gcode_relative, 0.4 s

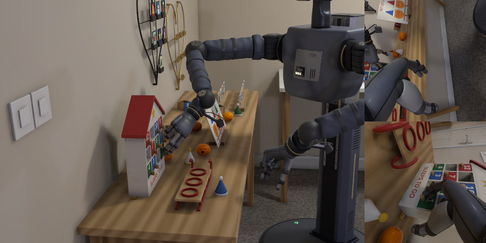R 656 -177 89, 48 -49 -73, 72 69 0, 72, tips 15 3 124, 24 90 126, 7 90 125, -10 41 66, -22 39 59. L 517 196 36, 40 -12 -91, 29 96 0, 72, tips 15 -3 124, 24 -90 126, 6 -90 126, -10 -40 66, -21 -39 59. Base. Camera 1548 1163 667, -55 -78 -29, -81 59 -4

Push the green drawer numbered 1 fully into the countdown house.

T1 G91 G1 X3.7 Y-4.0 Z0.6 A0.0 B0.0 C0.0 S72.1
T2 G91 G1 X0.0 Y0.0 Z0.0 A0.0 B0.0 C0.0 S72.4
